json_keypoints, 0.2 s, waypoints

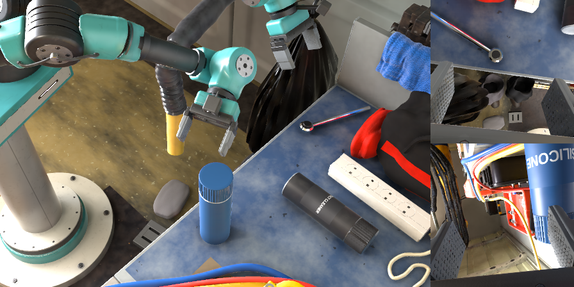R 721 18 970, 4 -91 -41, 100 5 0, 89. L 826 325 1028, 56 -18 -81, -30 -95 0, 94. Camera 1028 -555 1762, -27 57 -78, 89 45 1
{"right": {"points": [716.0, 127.5, 1019.0, 666.9, 15.7, 969.7, 775.5, 20.6, 970.1]}, "left": {"points": [759.5, 346.4, 1124.8, 809.2, 270.6, 1027.6, 843.8, 379.1, 1027.4]}}

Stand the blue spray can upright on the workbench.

{"right": {"points": [714.6, 127.9, 1018.9, 665.1, 16.3, 969.4, 773.7, 21.0, 969.7]}, "left": {"points": [759.4, 346.3, 1124.8, 809.2, 270.5, 1027.7, 843.7, 379.1, 1027.5]}}
